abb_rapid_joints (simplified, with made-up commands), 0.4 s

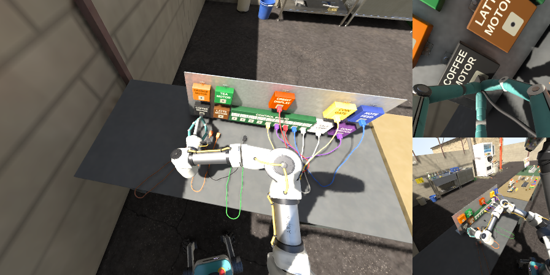R joints 138 14 -115 98 -147 91 111, 862 -65 77, 92 -34 -18, -17 6 -98, 2, tips 0 -6 197, 7 1 197, -8 5 198. Torso joints 84. Base. Camera 399 -12 750, 46 -8 -89, -18 -98 0
MoveAbsJ [137.8,13.7,-115.2,97.9,-146.8,91.2,111.1], v10, fine, tool0;
g_MoveTo 2.0;
Set_thumb [0.0,-5.6,197.4];
Set_index [6.9,1.3,197.4];
Set_middle [-8.4,4.6,198.1];
Set_torso [84.1];
Set_base [0.0,0.0,0.0];

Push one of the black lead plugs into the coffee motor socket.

MoveAbsJ [138.7,13.8,-113.9,98.0,-144.8,91.9,110.2], v20, fine, tool0;
g_MoveTo 33.7;
Set_thumb [0.0,-22.6,199.4];
Set_index [19.4,11.4,200.2];
Set_middle [-19.6,10.8,199.8];
Set_base [0.3,-0.3,0.0];
